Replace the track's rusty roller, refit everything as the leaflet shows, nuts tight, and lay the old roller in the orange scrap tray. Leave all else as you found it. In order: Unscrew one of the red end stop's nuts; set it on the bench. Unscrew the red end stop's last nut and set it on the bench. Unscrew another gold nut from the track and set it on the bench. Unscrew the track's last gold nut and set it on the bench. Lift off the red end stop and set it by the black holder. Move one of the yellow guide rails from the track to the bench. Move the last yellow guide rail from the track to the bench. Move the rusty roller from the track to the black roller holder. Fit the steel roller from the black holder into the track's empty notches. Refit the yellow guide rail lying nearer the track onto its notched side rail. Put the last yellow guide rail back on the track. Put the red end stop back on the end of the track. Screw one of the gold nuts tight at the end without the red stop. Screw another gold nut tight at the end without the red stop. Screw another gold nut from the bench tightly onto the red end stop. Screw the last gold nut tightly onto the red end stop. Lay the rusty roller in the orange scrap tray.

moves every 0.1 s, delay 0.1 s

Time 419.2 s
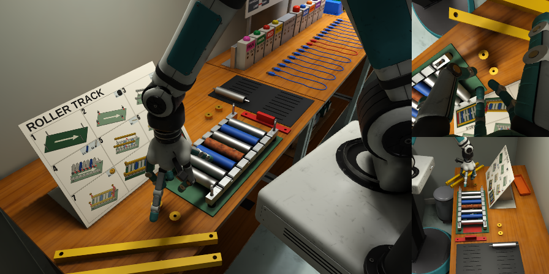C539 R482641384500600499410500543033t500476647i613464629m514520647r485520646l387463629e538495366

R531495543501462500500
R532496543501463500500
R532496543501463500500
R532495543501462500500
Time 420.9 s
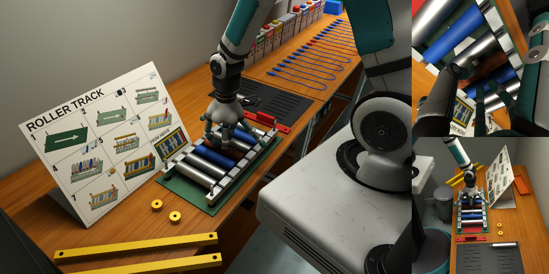C539 R513648429500600500439500421033t500476647i613464629m514520647r485520646l387463629e548499389

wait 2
R501503500
R501507500
R501511500
R501512500
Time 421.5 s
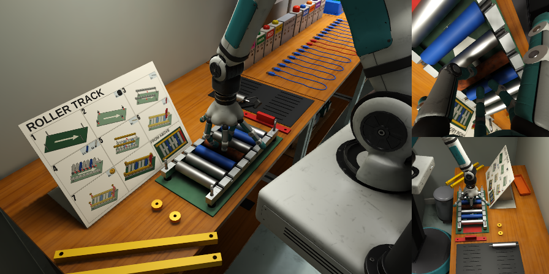C539 R513652430500600499439500421033t500476647i613464629m514520647r485520646l387463629e546501391

R501512500
R502511500
R502509500
R501507499
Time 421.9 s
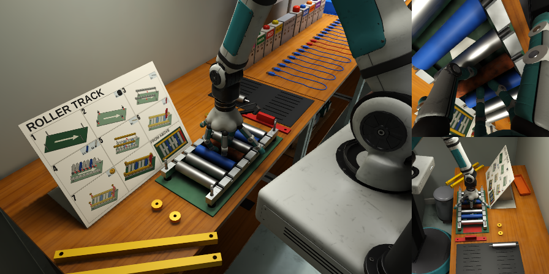C539 R513656430500600499439500421032t500476647i613464629m514519647r486519646l387463629e544503394

hold
R501504499t500506498m497496498r503497499l501500501
R501504500501500500500t500520489i496501504m489487491r510488492l505502504
Rt500531479i494502505m483478483r517479484l506502505
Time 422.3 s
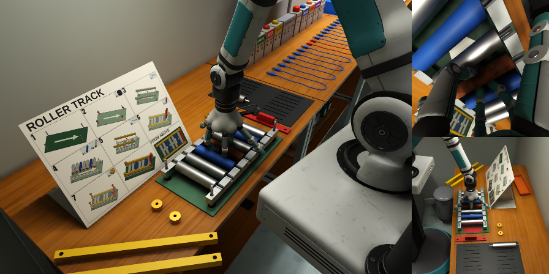C539 R513656430500600499439499421030t500477646i612464630m514518646r487518646l388464630e544503394

Rt500534475m481475480r518476481l506502505
Ri494502505m484475482r515476482l506502505
R501503499i494502505m487475482r510475483l506502505
Ri494502505m489474482l506502504
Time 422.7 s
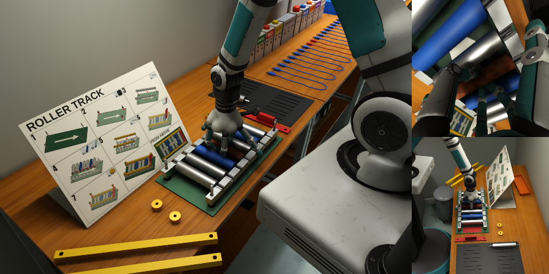C539 R513656430500600500439499421024t500479644i605466636m508518645r493518644l396466636e544503394

Ri494502504m490473482r507474483l506502504
Ri495501503m491473482l506502504
Ri496501502r506473483l507502504
R501499499i495501503m492473482l507502504
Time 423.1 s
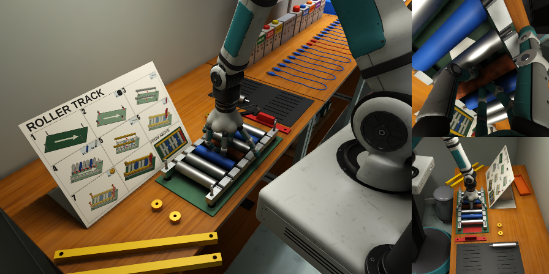C539 R513656430500600500439500421024t500479644i599468640m508518645r493518644l402468640e544503394

R501495499i495502503r505473483
R501491499i494502503m493472482l507502504
R502488499r504472483
R502490499t500532476i496501502m494472483l505502502
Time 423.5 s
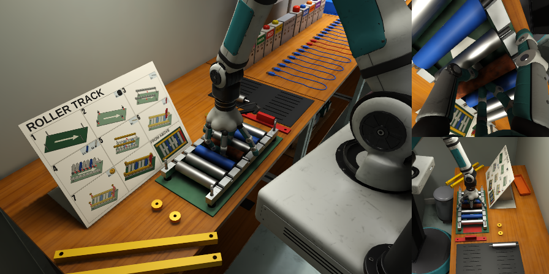C539 R513654430500600500439500421024t500479645i593470643m508518644r493518644l408470644e545502392

R501492500i496501502m495472483r503472484l503501501
R501496500500505500500
R501498500500510500500t500533475m496472483r502472484
R501500500500511500500
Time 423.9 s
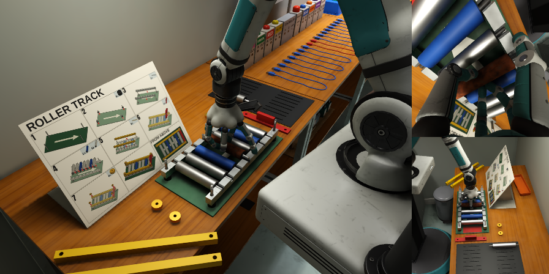C539 R514652429500600500433500426024t500479644i590471645m508518645r492518644l411471645e546501391

R501501500500509500500m497471483r501472484
R501502500
R501503500t500526483m495478488r503478488
Rt500510495m499493497r501493497
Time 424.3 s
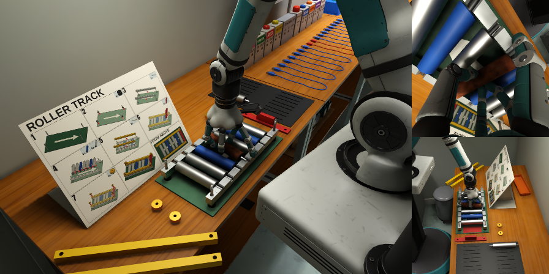C539 R513653430500600500427500431024t500479644i589471645m508518645r492518644l411471645e545502392

Rt500499500m500501500r500501500
hold
hold
hold
hold
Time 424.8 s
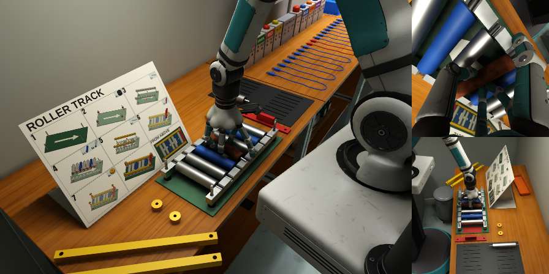C539 R513653430500600500427500431028t500477645i589471645m508520645r492519644l411471645e545502392

Rm501499500
hold
Rt500502499
Rr499499500
R502500499500501500500m501499499
R502502500500502500500
R502504500500503500500t500503499
R502504500m501498500
Rr500498499
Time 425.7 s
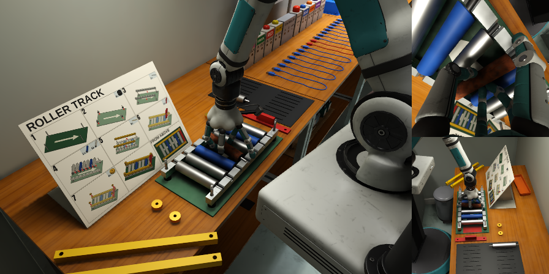C539 R514654430500600500425500433029t500477645i589471645m509520644r492520645l411471645e545502392

Rm500497500r500497499
Ri523493485m503495500r497495500l477493485
Rt500516491i519494488m496486493r504485493l481494488
Rt500527482i510497494m489477485r511476485l490497494
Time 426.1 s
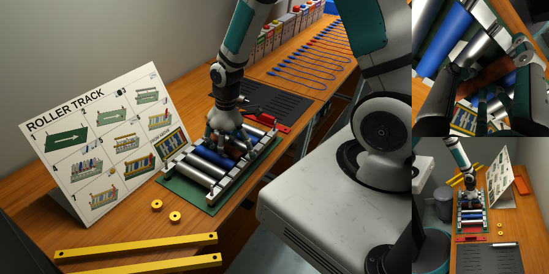C539 R514654430500600500425500434029t500477645i600468640m509520645r491520645l400468639e545502392

Rt500531478i496501503m487475482r513474482l505501504
Rl506502505
Ri494502504r511476483l506502504
Ri495502503
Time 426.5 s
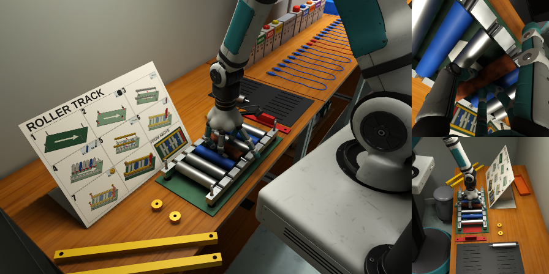C539 R514654430500600500425500434025t500478644i602467639m508518644r493518644l399467639e545502392

Ri495502503l503501502
Ri495502503l505502503
R502500500i494502503l506502503
R502496500l504501502
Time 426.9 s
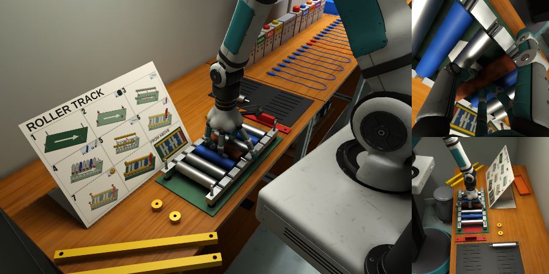C539 R514654430500600500425500434025t500478644i595470643m508518644r493518644l405469643e545502392

R502491500i496501502l504501502
R501484500i496501502l504501502
R501479500
R501479500
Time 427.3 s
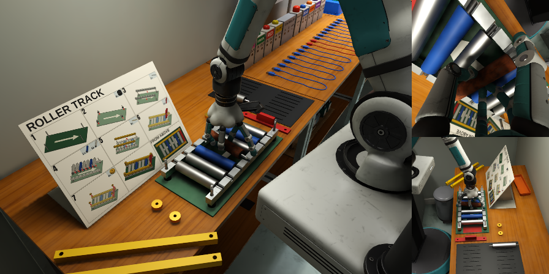C539 R514649430500600500425500434025t500478644i590471645m507518644r493518644l410471645e547499389

R501484500
R501491500
hold
hold
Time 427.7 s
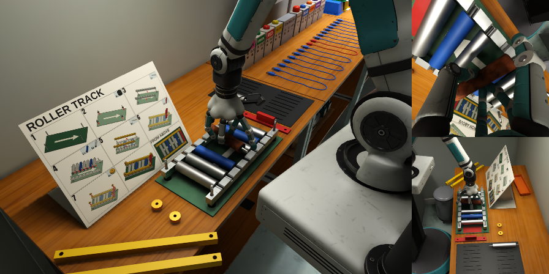C539 R514645430500600500425500434025t500478644i589471645m507518644r493518644l410471645e549497387

hold
R501492500
R503486502
R510481510500499501500
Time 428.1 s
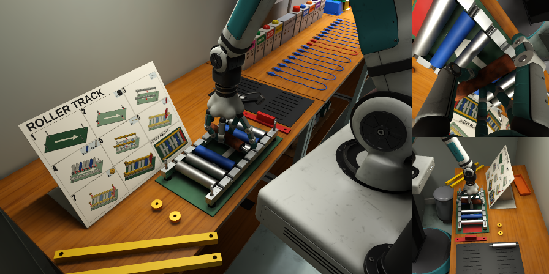C539 R514642430500600500425500434025t500478644i589471645m507518644r493518644l410471645e551496385

R519480521500498500500m490476484
R528486532500497500500
R533495538500497500500
R536499540500497500500
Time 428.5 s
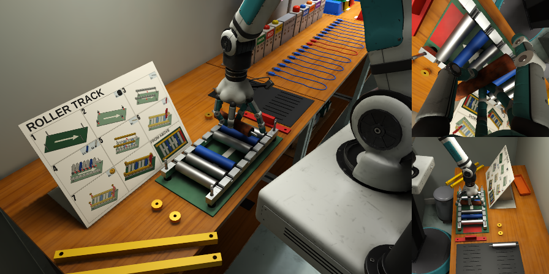C539 R524637442500600500428500431025t500478644i589471645m507518644r493518644l410471645e557495388

R536499541500496500500
R536499540500496500500
R535499540501497499500
R535499541501497499500
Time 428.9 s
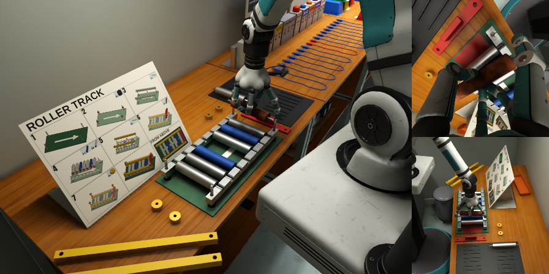C539 R539637460500600499432499427025t500478644i589471645m507518644r493518644l410471645e562498396

R535499541500496500500
R536499540500496500500
R536499540501496499500
R535501540501497499500
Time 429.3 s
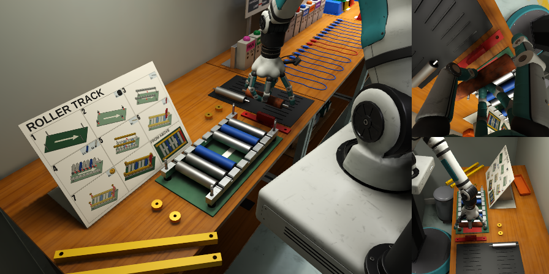C539 R554637478500600499436499423025t500478644i589471645m507518644r493518644l410471645e568504406

R532505537501497500500
R523520526
R513535514501499500500t500531478r510476484
R505541505
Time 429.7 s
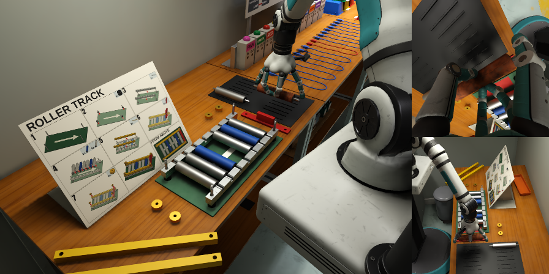C539 R564646490500600499438499421025t500478644i589471645m507518644r493518644l410471645e572513417

R501538500
R499529498
R499520498
R500513498
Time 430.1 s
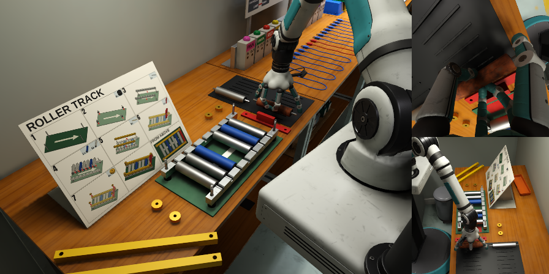C539 R564659491500600500439500421025t500478644i589471645m507518644r493518644l410471645e571521423

R500509498
R500504499
hold
hold
Rt500517490m495487493r505487493
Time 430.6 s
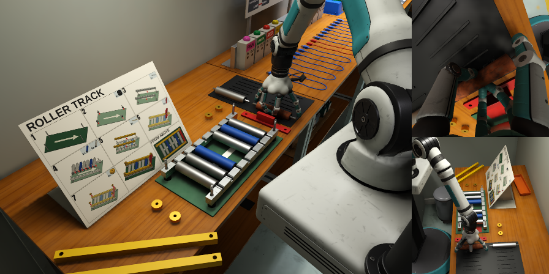C539 R564662490500600500439500421025t500478644i589471645m507518644r493518644l410471645e571522424

Rt500500501m500499500r500499500
Rt500499500m500501500r500501500
Rr499500500
R500501499t500500499m501500500r499500500
Rm501500500r499500500
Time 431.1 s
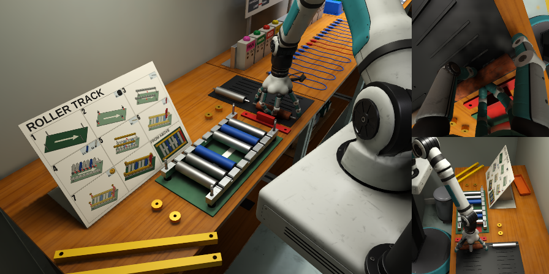C539 R564662491500600500439500421029t500475645i589471645m508520644r492520644l410471645e571522424

hold
Rt500501499
Rm500499499
Rr499499499
R501496499
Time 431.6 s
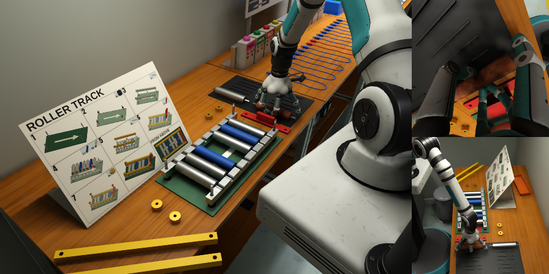C539 R564662491500600500439500421030t500475644i589471645m508520644r492521644l410471645e571522424

R501490499t500502499
R498479501
R493468504t500501500i502499499m501500501l498500499
R483469513t500498502i512496493m504502502r496502502l488496493
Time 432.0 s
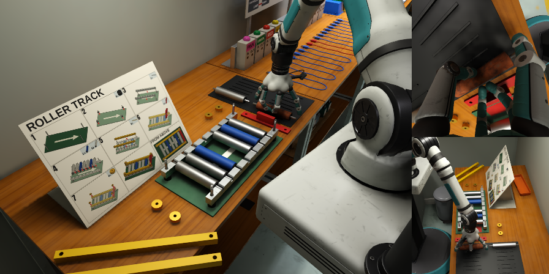C539 R563656491500600500439500421028t500477644i589471645m509520643r491520643l410471645e571518421

R470481524t500497502i518494489m506503502r494503502l483494489
R460494532t500497502i518494488m506502502r494503503l482494488
R457499534t500498501i512496491m504502501l488496491
R457499533t500498501i507498494m503501501r497501501l493498494
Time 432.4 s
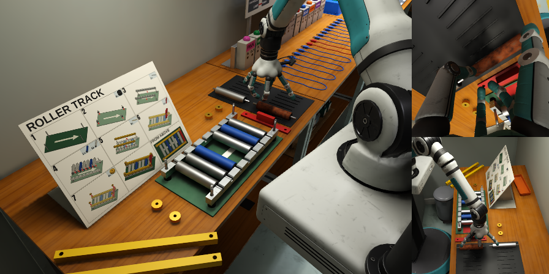C539 R547650504500600500439500421037t500474646i608465634m515522646r485522646l391464633e564525424

R457498533i505499496l497499497
R460500531i503499497l496499496
R463503529l496499496
R472507522
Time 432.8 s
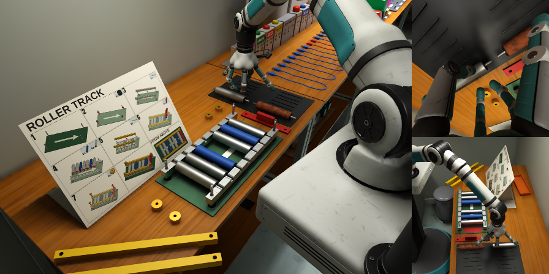C539 R532650516500600500439500421040t500472646i612464630m516522646r484523646l391464633e555541431

R485510512
R495508504
R499503500
hold
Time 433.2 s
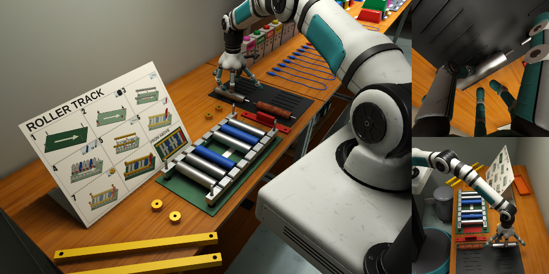C539 R525654521500600500439500421040t500472647i612463629m516522646r484523646l391465633e553548432

hold
R501500499
hold
hold
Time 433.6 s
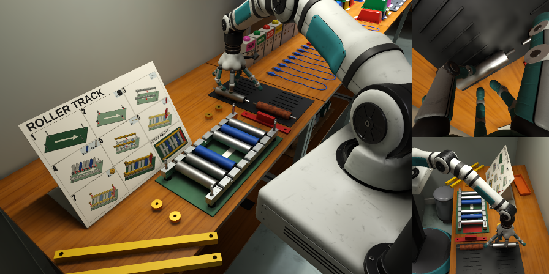C539 R525654521500600500439500421040t500472647i612463629m516522646r484523646l391465633e553548432

R500499498
hold
hold
hold
R501499499
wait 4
R500498499
hold
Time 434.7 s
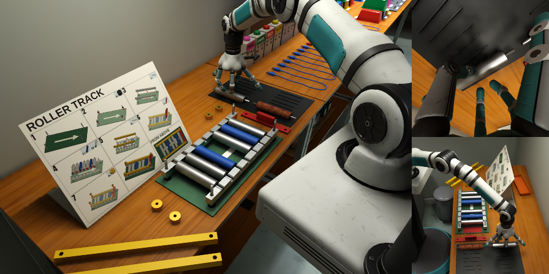C539 R525654521500600500439500421040t500472647i612463629m516522646r484523646l391465633e553548432

R500498499
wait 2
R500504499
R500509499500499500500
R501513499
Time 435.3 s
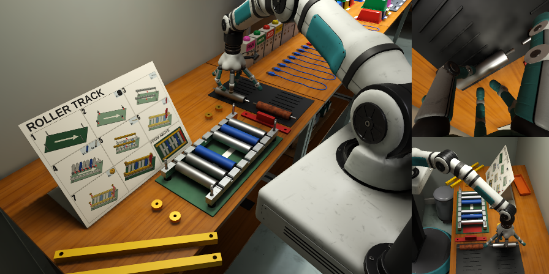C539 R525656521500600500439500421040t500472647i612463629m516522646r484523646l391465633e553549433

R501514499
R501512499
R500509499
R500504499
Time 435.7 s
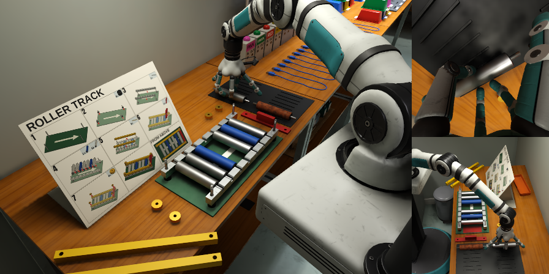C539 R525661521500600500439500421040t500472647i612463629m516522646r484523646l391465633e553553434

hold
hold
hold
Rt500503500m498498500r502498500
Rt500505500m497497500r503496500
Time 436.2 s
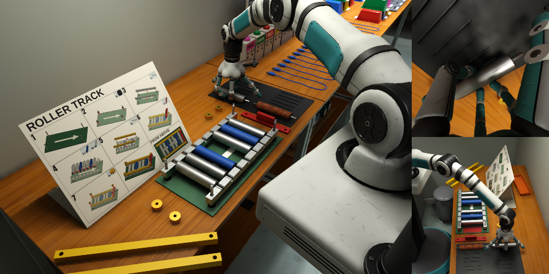C539 R525662521500600500439500421039t500473647i612463629m516522646r484522646l391465633e553553434

Rm497496500
Rt500499500m498496500r503496500
Rt500502499m500499500r500499500
Rt500516492i497501502m493490494r507490494l498499498
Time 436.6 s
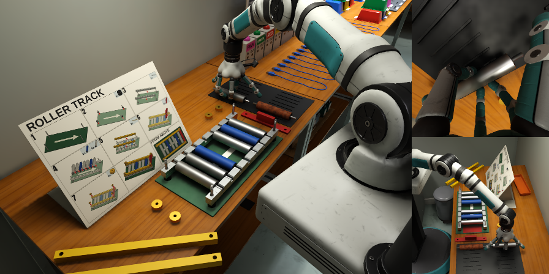C539 R525662521500600500439500421033t500474647i612463629m514519647r486519647l391465633e553553434

Rt500530482i495502505m487481486r513481486l501500500
Rt500536474i494502505m482474479r518474479l503501503
Rt500534475i494502505m484475481r516474480l505502504
Ri494502505m487474482r513474481l504501503
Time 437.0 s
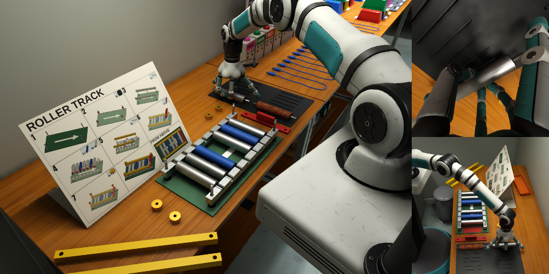C539 R525662521500600500439500421027t500478645i606466635m509519644r491519645l395466636e553553434

Ri494502505m489474483l504501503
Ri494502504m490474483r511473482l505501503
Ri494502504r510473483
R501496499i494502504m490473483l502501502
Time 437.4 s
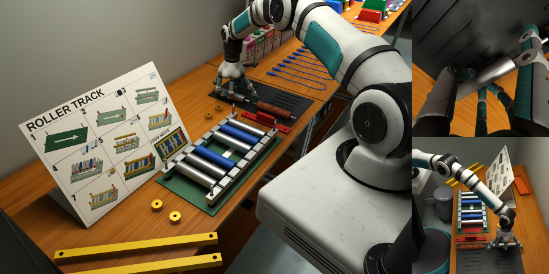C539 R525662521500600500439500421026t500478645i599468640m509519644r491519645l401467640e553553434

R501493499i493502504m491473483l504502502
R500489499r509472482
R500485499
R500483499i497501501m492473483r508472482l504501502
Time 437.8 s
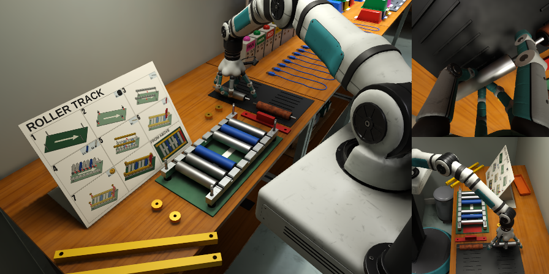C539 R525658521500600500439500421026t500478646i593470643m509518645r491518645l405469642e553550433

R501485499i497501501l505501502
R501490499
R501495499
Ri499500501m493472483r507472482l502501501
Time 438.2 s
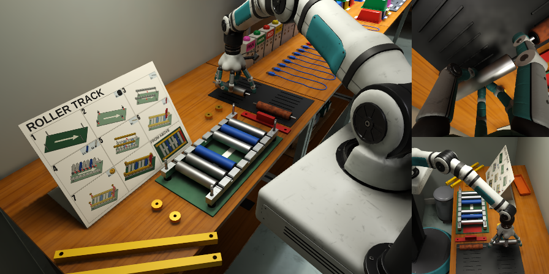C539 R525654521500600500439500421026t500478646i590471645m509518645r490518645l411471645e553548432

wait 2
R500492499m494472483r506472483
R500485498
R501472496m495472484r505472483
R502463491
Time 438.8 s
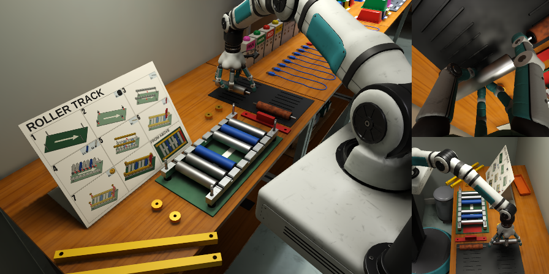C539 R525650520500600500439500421026t500478646i589471645m509518645r490518645l411471645e554544431

R505464476
R507474461m496472484r504472483
R509485451
R510493448
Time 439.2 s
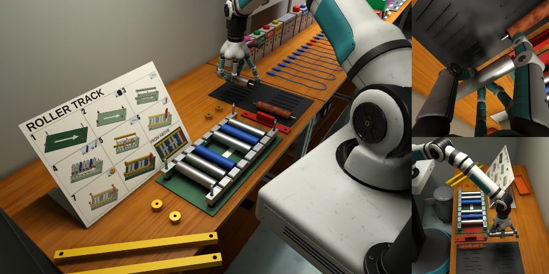C539 R527638509500600501439500421026t500478646i589471645m510518645r490518645l411471645e556524421

R510497447t500534475m497472485r503472484
R508497446
R505497446
R501498446m498472485r502471484
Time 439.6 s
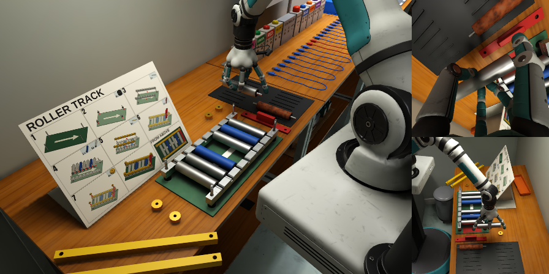C539 R531637486500600501439500421026t500477646i589471645m510518645r490518645l411471645e558509409

R496499446
R492499447
R488499448m499472485r501471485
R484499449
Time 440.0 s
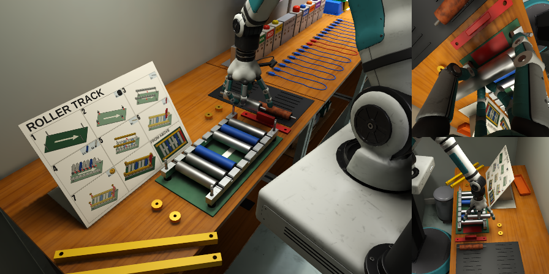C539 R528637461500600501439500421026t500477646i589471645m510518645r490518645l411471645e558500397

R480499451
R478500452m500472485r500471484
R477501452
R478504454
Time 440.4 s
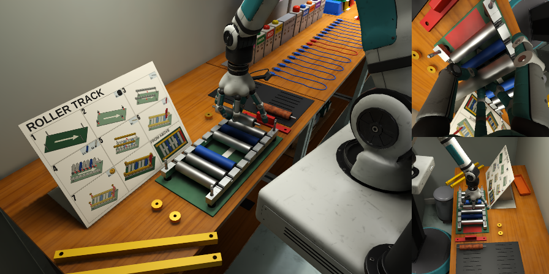C539 R520637442500600501439501421027t500477646i589471645m510518645r489517645l411471645e555495387

R483515466t500535474m501472485
R490526478
R496525490m502472486r499471485
R500517497
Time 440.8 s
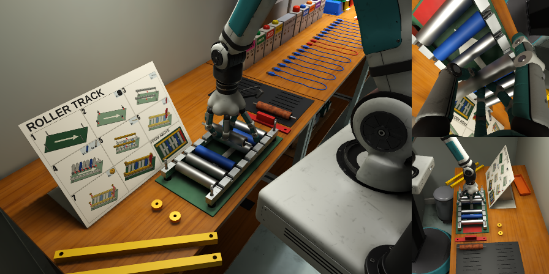C539 R514645429500600500439500421027t500477646i589471645m510518645r489517645l411471645e549498387

R502507500
Rm503471486r498471485
R501498500
hold
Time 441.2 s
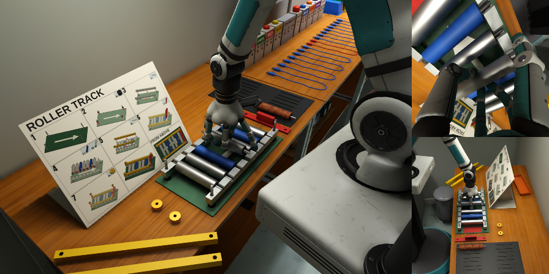C539 R514648429500600500439500421027t500477646i589471645m510517645r489517645l411471645e548499388

hold
Rm504471486r497471485
hold
R502499501
hold
Rm505471486r496471485
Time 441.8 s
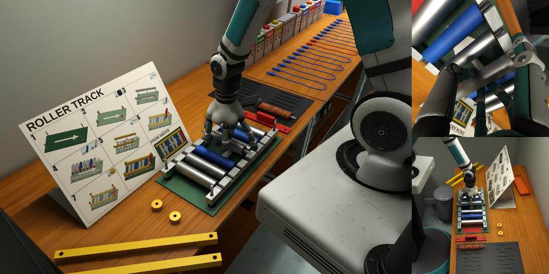C539 R514649429500600500439500421027t500477646i589471645m511517645r489517645l411471645e548499389

hold
hold
R500503500
R500507500
R500509499
